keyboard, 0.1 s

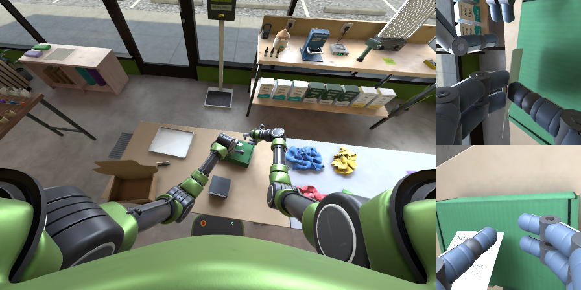R 201 855 525, -28 91 29, 86 37 -33, 20, tips 0 -19 145, 12 17 146, -12 18 147. L 114 820 474, 42 63 65, -23 77 -60, 0, tips 0 7 144, 12 -6 146, -12 -7 146. Base. Head 0 60. Camera 1805, 0 87 49, 100 0 0

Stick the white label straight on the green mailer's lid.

R> x1 L> w1
